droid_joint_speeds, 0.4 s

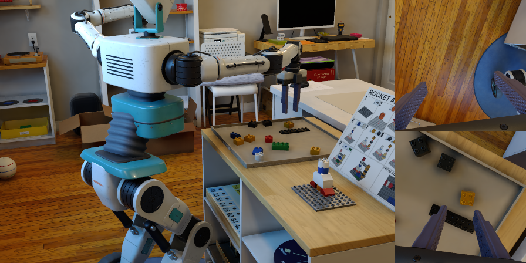R joints 89 21 -87 46 -92 92 125, 622 -221 92, -2 0 -100, 99 -17 -2, 50. L joints -9 110 17 93 111 -96 9, 383 503 238, 0 0 -100, 0 -100 0, 128. Torso joints 243. Base. Camera -940 -1389 640, 63 71 -32, 74 -67 -3

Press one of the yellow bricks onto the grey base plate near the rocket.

[-0.07, -0.24, -0.02, -0.36, -0.03, -0.10, -0.14, 0.61, 0.00, 0.00, 0.00, 0.00, 0.00, 0.00, 0.00, 0.00, 0.000, 0.000, 0.000, 0.000]
